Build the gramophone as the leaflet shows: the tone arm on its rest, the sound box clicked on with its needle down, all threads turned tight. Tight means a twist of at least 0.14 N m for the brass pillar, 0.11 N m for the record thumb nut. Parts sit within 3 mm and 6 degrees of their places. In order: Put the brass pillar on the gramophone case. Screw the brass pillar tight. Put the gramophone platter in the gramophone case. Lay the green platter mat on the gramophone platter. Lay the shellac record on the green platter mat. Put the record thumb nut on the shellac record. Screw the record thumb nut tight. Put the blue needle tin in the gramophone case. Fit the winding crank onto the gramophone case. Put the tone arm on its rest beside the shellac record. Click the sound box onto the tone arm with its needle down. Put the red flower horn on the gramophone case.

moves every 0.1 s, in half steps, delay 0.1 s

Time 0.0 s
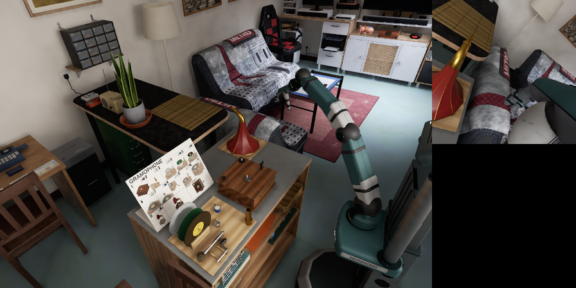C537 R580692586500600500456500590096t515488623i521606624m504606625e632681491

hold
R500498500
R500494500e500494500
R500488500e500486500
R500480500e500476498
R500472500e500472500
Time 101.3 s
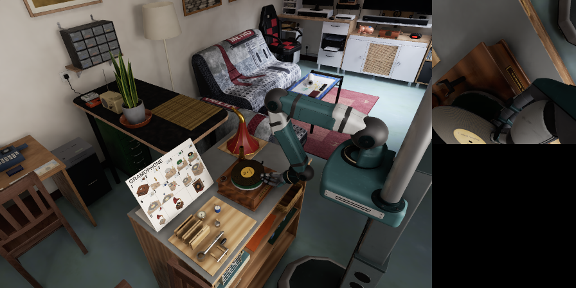C537 R539740491411506545511599508000t515540624i525550625m507552625e548629482

R496510496500498500500
R496510496
R498508498
R500508500
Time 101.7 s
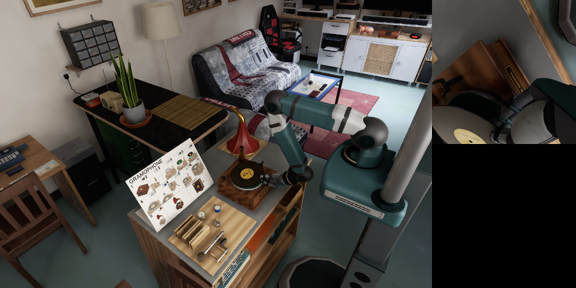C537 R538742490411506544511599508000t515540624i525550625m507552625e548630482

R500510500498500498500
R500508500493500491500
R498504500488500481500
R498498500486500473500
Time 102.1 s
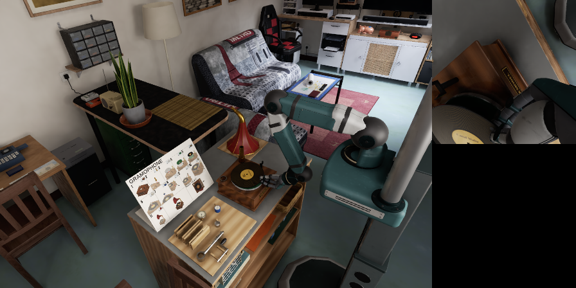C537 R538744490411511544515599505000t516540624i525550625m507551625e548630482

R498496502484500471500
R498496502484500473500
R498496502488500479500
R498498500493500489500
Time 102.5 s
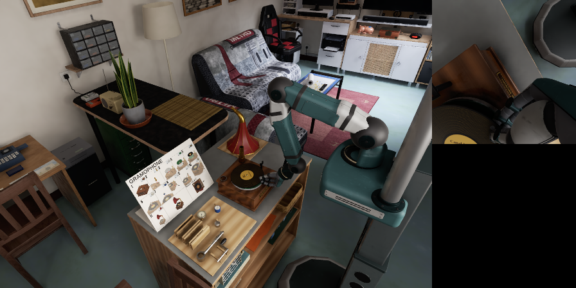C537 R538744490415532542533594494000t516541624i525551625m507551626e550616480

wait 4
R500500502
hold
R500502502
hold
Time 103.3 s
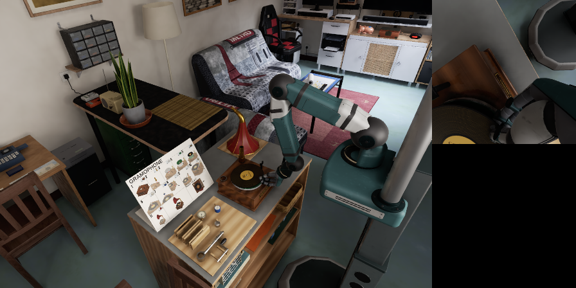C537 R538744490416536541536593492000t516541624i525551625m507551626e551613479

hold
hold
R502500500498500494500t504527487i494484492m498489493
R506502500493500489500t504520492i495488494m499492496
R510506497490500481500t503515495i496490496m499494497
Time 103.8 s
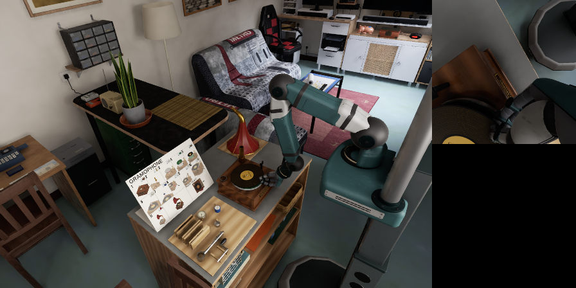C537 R538744490416537541537593492000t516541624i525551625m507551626e551613479

R512508495486500477500t503512496i497492497m499495498
R517510491486500477500t502510497i498494498m499497498
R521508488488500481500t501508498i499496499m500498499
R525506488493500487500t500505499i500499500m501500500
